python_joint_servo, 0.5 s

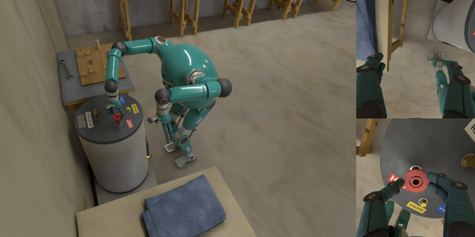R joints 133 25 -101 66 116 -76 123, 554 65 878, 1 0 -100, 50 -87 0, 46, tips 0 -32 145, 12 30 146, -12 32 146. L joints 28 127 5 99 -55 90 -72, 424 428 1029, 0 0 -100, 0 -100 0, 126, tips 0 75 145, 12 -74 147, -12 -74 147. Torso joints 380. Base. Camera 819 1160 2001, -38 -57 -73, -85 52 3
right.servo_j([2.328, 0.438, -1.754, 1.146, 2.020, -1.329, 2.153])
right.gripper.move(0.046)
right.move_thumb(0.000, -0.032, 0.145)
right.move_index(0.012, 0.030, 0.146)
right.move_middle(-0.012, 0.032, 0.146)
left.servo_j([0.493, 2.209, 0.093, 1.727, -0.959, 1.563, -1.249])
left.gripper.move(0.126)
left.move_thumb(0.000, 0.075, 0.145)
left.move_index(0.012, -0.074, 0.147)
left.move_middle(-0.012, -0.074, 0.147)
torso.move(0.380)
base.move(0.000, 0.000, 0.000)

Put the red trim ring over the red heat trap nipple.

right.servo_j([2.266, 0.413, -1.780, 1.148, 1.978, -1.264, 2.167])
right.gripper.move(0.032)
right.move_thumb(0.000, -0.019, 0.142)
right.move_index(0.012, 0.021, 0.144)
right.move_middle(-0.012, 0.021, 0.144)
left.servo_j([0.495, 2.208, 0.092, 1.727, -0.959, 1.564, -1.249])
